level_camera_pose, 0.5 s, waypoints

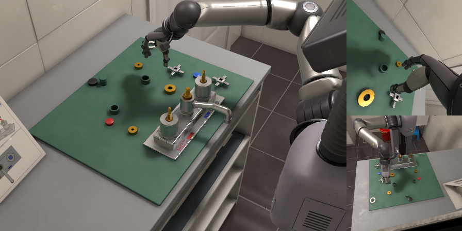R -40 730 957, 0 100 -1, -76 1 65, 56, tips 12 5 105, 20 73 105, 6 74 105, -9 34 55. Camera 815, 1 71 70, 100 -1 0
R490682489500600499424501565056t500500500i500500500m500500500r500500500

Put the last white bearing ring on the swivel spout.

R484691528500600500426500567056t500499500m500501500
